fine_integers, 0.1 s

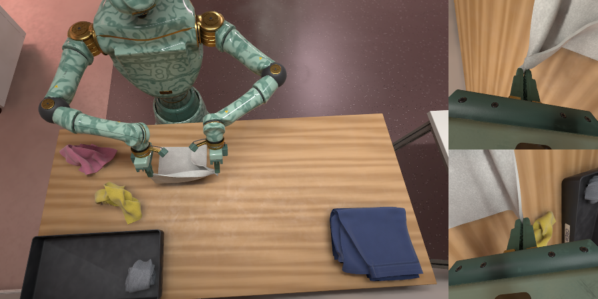R 574 -59 132, 41 -2 -91, 91 -4 41, 3. L 585 211 128, 52 -2 -85, -85 3 -52, 3. Base. Camera 882 211 1108, -36 3 -93, 10 99 0
57357,-5929,13162,20323,19406,4116,250,58471,21052,12825,-18768,19465,-5481,283,0,0,0

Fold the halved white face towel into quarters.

58195,-6001,12190,20213,19306,4251,103,59237,21086,11857,-18758,19452,-5482,0,11,11,0
